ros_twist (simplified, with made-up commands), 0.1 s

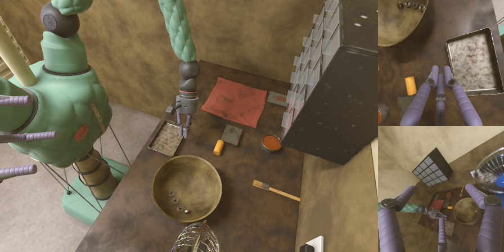R 438 -251 478, 83 55 -7, 54 -84 -12, 102. L 529 117 75, 14 -50 -86, -97 -22 -3, 14. Camera 727 -358 767, -22 58 -78, 92 38 2

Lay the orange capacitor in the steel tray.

right_twist: {linear: {x: 0.000, y: 0.000, z: 0.000}, angular: {x: 0.00, y: 0.00, z: 0.00}}
right_gripper: {position: 0.102}
left_twist: {linear: {x: 0.042, y: 0.023, z: 0.046}, angular: {x: 0.17, y: -0.09, z: 0.64}}
left_gripper: {position: 0.014}
